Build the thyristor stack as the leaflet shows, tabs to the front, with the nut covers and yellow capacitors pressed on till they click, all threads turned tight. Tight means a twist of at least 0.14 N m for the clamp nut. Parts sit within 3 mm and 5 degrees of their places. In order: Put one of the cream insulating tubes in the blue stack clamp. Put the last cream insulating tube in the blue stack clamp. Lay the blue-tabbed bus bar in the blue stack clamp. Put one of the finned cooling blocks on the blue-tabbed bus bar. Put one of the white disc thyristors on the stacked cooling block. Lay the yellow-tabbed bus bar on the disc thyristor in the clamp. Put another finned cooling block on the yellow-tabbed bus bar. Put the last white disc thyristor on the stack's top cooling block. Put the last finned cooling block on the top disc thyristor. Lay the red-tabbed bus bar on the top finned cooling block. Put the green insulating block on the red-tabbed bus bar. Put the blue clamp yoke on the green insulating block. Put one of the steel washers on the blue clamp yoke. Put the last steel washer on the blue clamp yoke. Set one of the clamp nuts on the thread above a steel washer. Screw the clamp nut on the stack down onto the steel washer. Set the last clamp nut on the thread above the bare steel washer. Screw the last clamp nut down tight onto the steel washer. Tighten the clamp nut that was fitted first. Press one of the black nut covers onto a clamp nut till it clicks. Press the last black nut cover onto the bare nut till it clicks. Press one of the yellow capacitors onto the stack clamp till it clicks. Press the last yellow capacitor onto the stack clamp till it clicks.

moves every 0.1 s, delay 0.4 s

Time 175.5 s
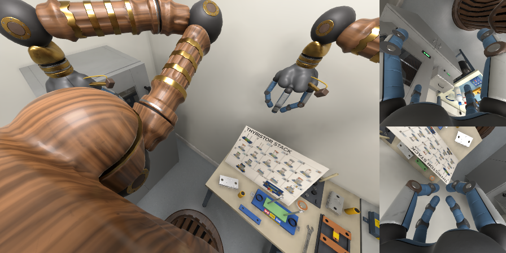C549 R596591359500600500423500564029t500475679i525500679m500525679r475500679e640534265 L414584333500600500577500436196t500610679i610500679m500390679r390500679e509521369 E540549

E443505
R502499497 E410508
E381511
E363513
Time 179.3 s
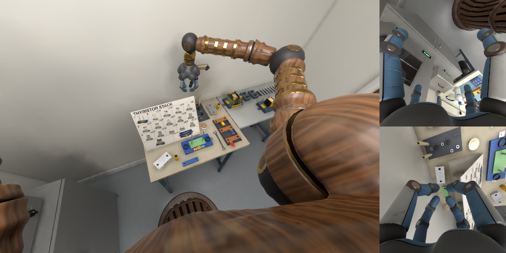C555 R499639430495599511441506419029t500475679i525500679m500525679r475500679e593565369 L370583204500600500593500538196t500610679i610500679m500390679r390500679e382519305 E478555

R510539529504492499500
R506536521503494499500e486519502
R503528513503495500500
R500514505
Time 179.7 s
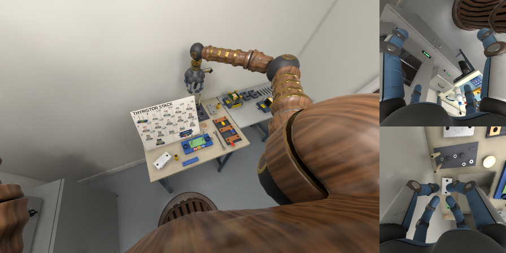C555 R507655444494599513452508413029t500475679i525500679m500525679r475500679e592574369 L370582204500600500593500538196t500610679i610500679m500390679r390500679e382519305 E478555

R499503500
hold
hold
R499499499
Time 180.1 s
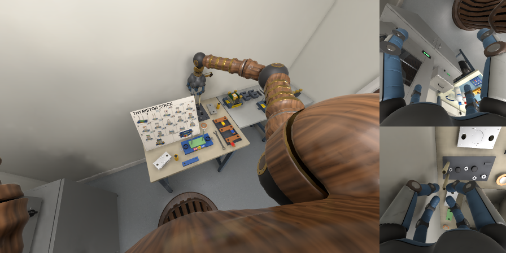C555 R510670453493599515460511409029t500475679i525500679m500525679r475500679e589581369 L370582203500600500593500538196t500610679i610500679m500390679r390500679e382519304 E478555

hold
R499499499
R498499499
R498499499
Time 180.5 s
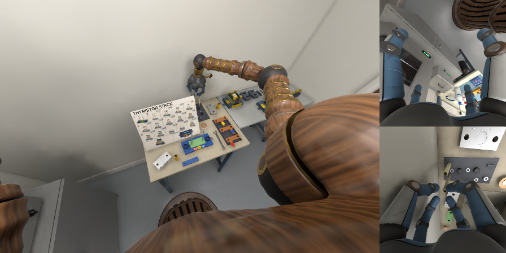C555 R510670453493598516460512409029t500475679i525500679m500525679r475500679e588581370 L370582203500600500593500538196t500610679i610500679m500390679r390500679e382519305 E478555

hold
hold
R501501497
R501506495
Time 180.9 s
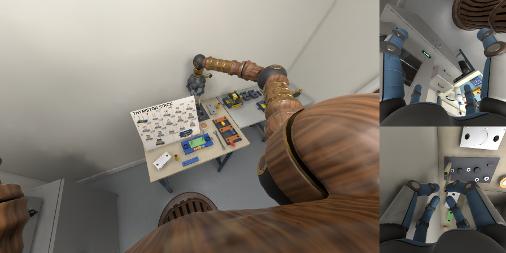C555 R509670453493598516460512409029t500475679i525500679m500525679r475500679e588581370 L370582203500600500593500538196t500610679i610500679m500390679r390500679e382519305 E478555

R501521496
R500534497
R500535498e488518500
R500527499
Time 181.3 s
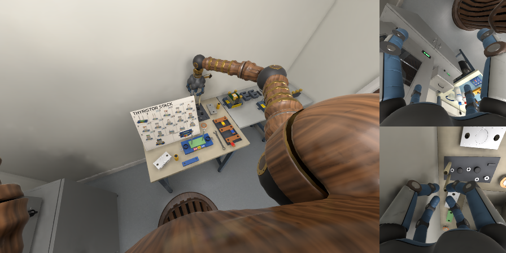C555 R509671453493598516460512409029t500475679i525500679m500525679r475500679e588582370 L370582203500600500593500538196t500610679i610500679m500390679r390500679e382519305 E478555

R501517499
R500511497
R500504499
hold
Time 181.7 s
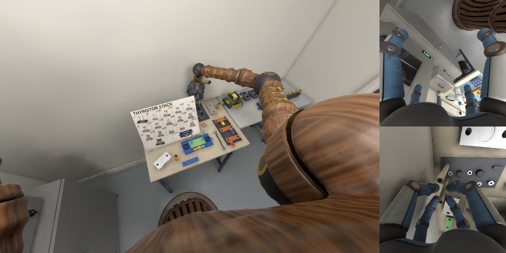C555 R509686452493599516460512409029t500475679i525500679m500525679r475500679e585589369 L370583204500600500593500538196t500610679i610500679m500390679r390500679e382519305 E478555

R500499499
R500499498500500499500
hold
hold
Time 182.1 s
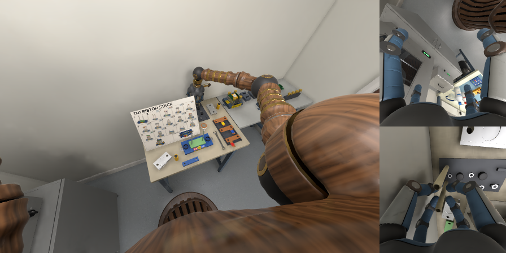C555 R509689452493598516460512409029t500475679i525500679m500525679r475500679e585591369 L370583203500600500593500538196t500610679i610500679m500390679r390500679e382519305 E478555

hold
hold
R501498499
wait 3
Rt500505500i495500500m500495500r505500500
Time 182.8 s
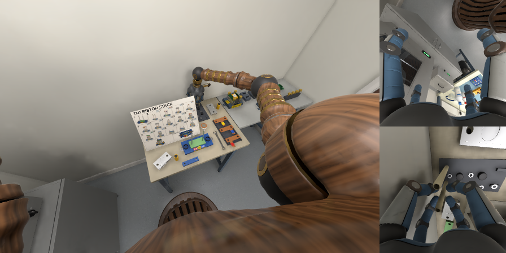C555 R509689452494599516460512409029t500475679i525500679m500525679r475500679e585591369 L370583203500600500593500538196t500610679i610500679m500390679r390500679e382519305 E478555

hold
Rt500505500i495500500m500495500r505500500
Rt500505500i495500500m500495500r505500500
Rt500505500i495500500m500495500r505500500
Rt500505500i495500500m500495500r505500500
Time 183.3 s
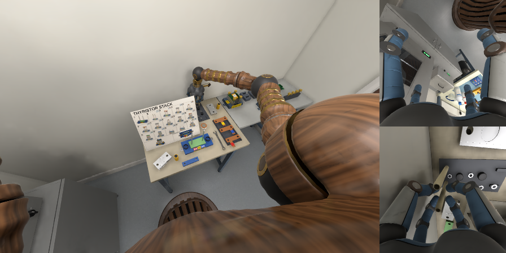C555 R509689452494599516460512409023t500479679i522500679m500522679r478500679e585591369 L370583203500600500593500538196t500610679i610500679m500390679r390500679e382519305 E478555

Rt500505500i494500500m500494500r506500500
Rt500505500i494500500m500494500r506500500
Rt500501499i498500498m500497498r502500498
Rt500508495i488500492m500487492r513500492
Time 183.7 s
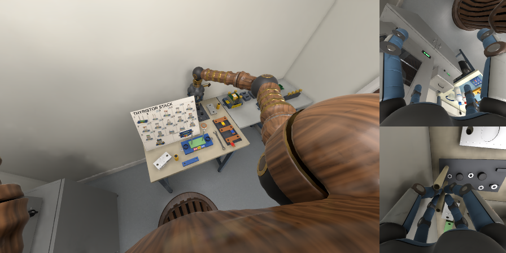C555 R509689452494599516460512409012t500485679i516500679m500516679r484500679e585591369 L370583203500600500593500538196t500610679i610500679m500390679r390500679e382519305 E478555

R501500499t500516489i477500484m500477484r523500484
Rt500520487i472500480m500471480r529500480
R500490499i473500481
R500475499i473500482r527500481
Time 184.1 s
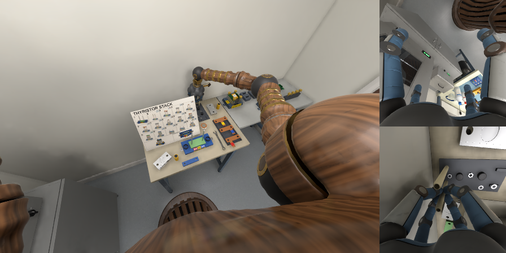C555 R509689452494599516460512409008t500486679i514500679m500514679r486500679e585591369 L370583204500600500593500538196t500610679i610500679m500390679r390500679e382519305 E478555

R503462496e508481502
R508454490e516475500
R515454482e523475497
R522459472499500500500e530478492
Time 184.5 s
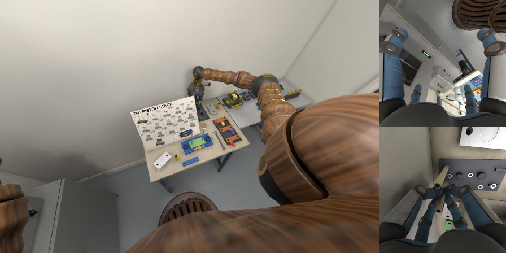C555 R510684452494599516460512409006t500487678i513500678m500513678r487500678e586589369 L370583203500600500593500538196t500610679i610500679m500390679r390500679e382519305 E478555

R526467465498500500500e536481486
R527472461498500500500
R526475458
R523477456498500500500
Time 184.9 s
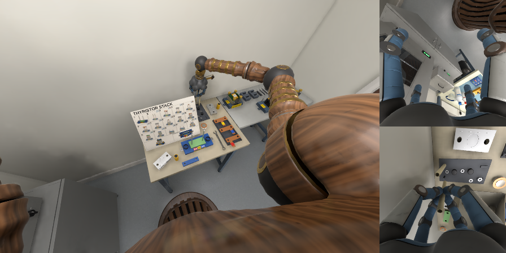C555 R515666445494598516460513409006t500488678i513500678m500513678r487500678e598577366 L370583203500600500593500538196t500610679i610500679m500390679r390500679e382519305 E478555

R521479453497500499500e529486481
R518481451e528484480
R515481449
R511482448498500500500
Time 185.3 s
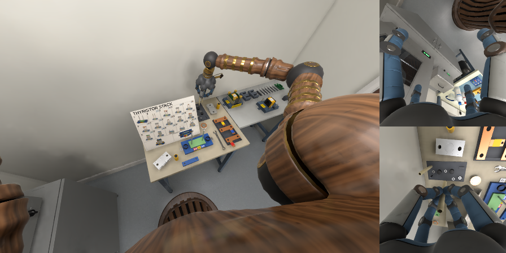C555 R526654428494599515460512409006t500488678i513500678m500513678r487500678e615571357 L370582204500600500593500538196t500610679i610500679m500390679r390500679e382519305 E478555

R508484448497500499500
R505485447e515489486
R500485447e511488488
R496486446498500500500e509490490
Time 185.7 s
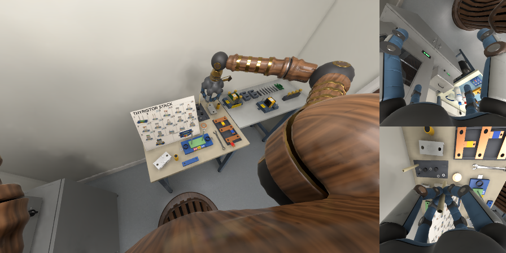C555 R533647407495599514460511409006t500488678i513500678m500513678r487500678e628566347 L370583204500600500593500538196t500610679i610500679m500390679r390500679e382519305 E478555

R489488447
R481489449497500500500
R471492454497500499500
R463495460e470497530
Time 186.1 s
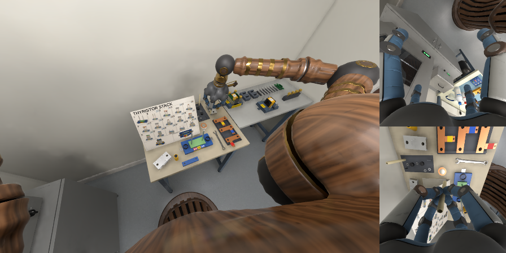C555 R534640385496599513460510409006t500488678i513500678m500513678r487500678e634561341 L370583204500600500593500538196t500610679i610500679m500390679r390500679e382519305 E478555

R456499466e461500536
R453502472498500500500e453504538
R457507478498500500500e455507534
R468513485
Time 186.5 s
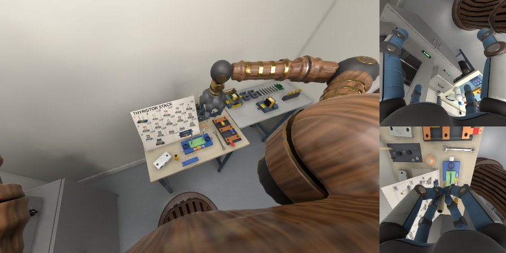C555 R522637366497599511460509409006t500488678i513500678m500513678r487500678e628559348 L369583204500600500593500538196t500610679i610500679m500390679r390500679e382519306 E478555

R481512491
R493506495
hold
hold
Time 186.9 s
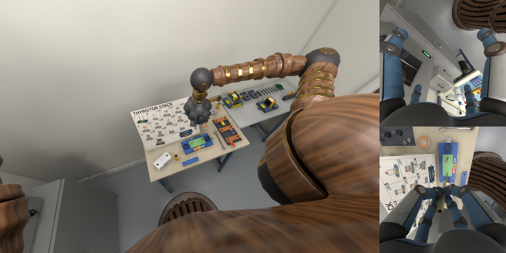C555 R505641356497600509460507409006t500488678i513500678m500513678r487500678e611561361 L370583204500600500593500538196t500610679i610500679m500390679r390500679e382519305 E478555

hold
R500501499
R500503499
R500504498500500499500
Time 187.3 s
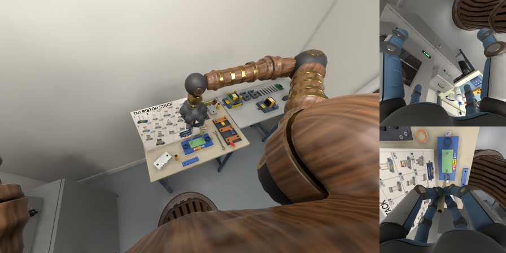C555 R503642355497600509460507409006t500488678i513500678m500513678r487500678e608563363 L370583204500600500593500538196t500610679i610500679m500390679r390500679e382519305 E478555

R501504498
R501504498
R501504498t500519487i474500483r526499482
R500504498
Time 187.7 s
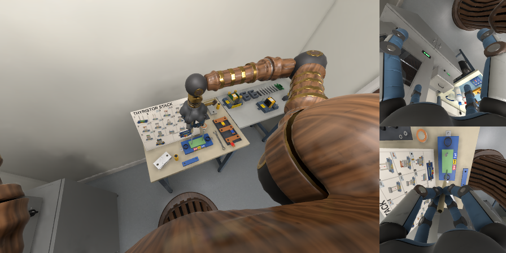C555 R503644355497600509460507409006t500488678i513500678m500513678r487500678e608564363 L370583204500600500593500538196t500610679i610500679m500390679r390500679e382519305 E478555

R500503499
R500503500
R500503499
hold
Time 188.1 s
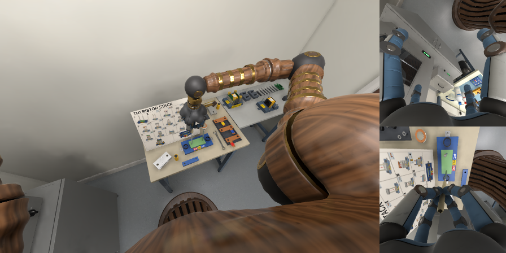C555 R503646355498600509460507409006t500488678i513500678m500513678r487500678e607565363 L370583204500600500593500538196t500610679i610500679m500390679r390500679e382519305 E478555

hold
R501499499
hold
hold
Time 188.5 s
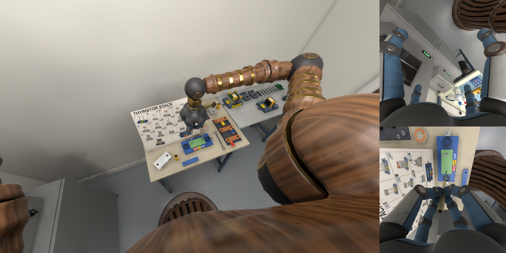C555 R503647355498600509460507409006t500488678i513500678m500513678r487500678e607566363 L370583204500600500593500538196t500610679i610500679m500390679r390500679e382519305 E478555

R500513499
R500528499
R501537499
R502544499t500519488i473501481r527501481
R501551500e496529499
R500549500e496526499
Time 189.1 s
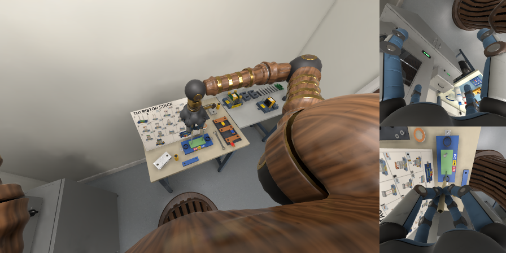C555 R503652355498600509460507409006t500487678i513499678m500513678r487499678e607569363 L370583204500600500593500538196t500610679i610500679m500390679r390500679e382519306 E478555

R501539499
R501534499
R501526499
R501516499
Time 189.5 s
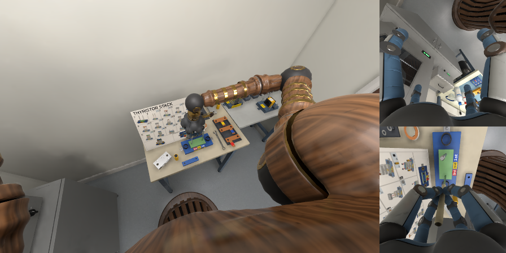C555 R503671355498600508460507408006t500487678i513500678m500513678r488499678e606580362 L370582204500600500593500538196t500610679i610500679m500390679r390500679e382519306 E478555

R501507500
R501502499
hold
hold
